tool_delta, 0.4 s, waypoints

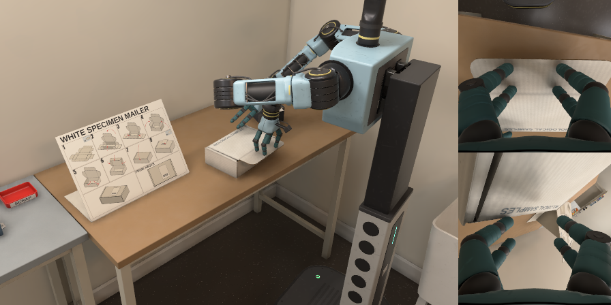R 42 874 1622, -70 55 -45, 10 -55 -83, 58, tips 18 -36 131, 19 38 131, -19 38 131, -19 -38 131. L 152 896 1469, -5 100 4, -63 -1 -77, 57, tips 19 36 131, 19 -36 131, -19 -35 131, -19 36 131. Base. Camera 991, 0 53 85, 100 -1 0

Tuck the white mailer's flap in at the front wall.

R502499502500500501505t502495500i500500499m500500500r500500500 L539498526501495500501t500499500i500500500m500500500 B500500500
